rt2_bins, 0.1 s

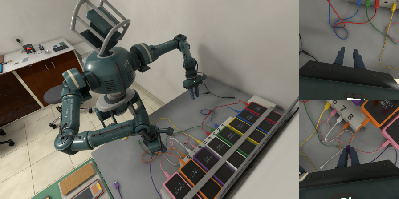R 528 -40 132, 18 29 -94, 85 -53 0, 11. L 380 357 121, 34 -4 -94, -12 -99 0, 27. Base. Camera 819 -256 766, -63 40 -66, 60 79 -10

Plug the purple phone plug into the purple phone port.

0 131 139 130 128 128 100 255 128 128 128 128 128 128 193 128 128 128
